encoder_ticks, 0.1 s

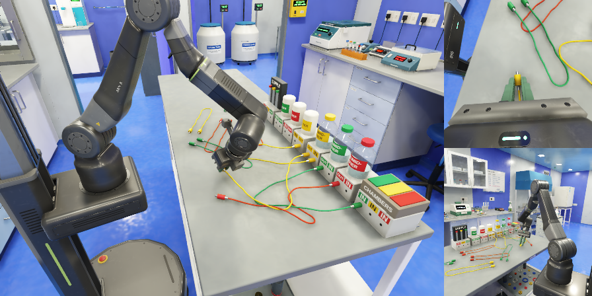R joints 32 44 86 28 74 -141, 428 -185 37, -5 56 -83, 100 8 0, 13. Torso joints 469. Base. Camera 125 -812 547, 37 77 -53, 90 -44 -2
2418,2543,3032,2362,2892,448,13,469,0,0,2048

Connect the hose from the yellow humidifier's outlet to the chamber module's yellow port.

2429,2501,3008,2365,2943,496,0,469,0,0,2048
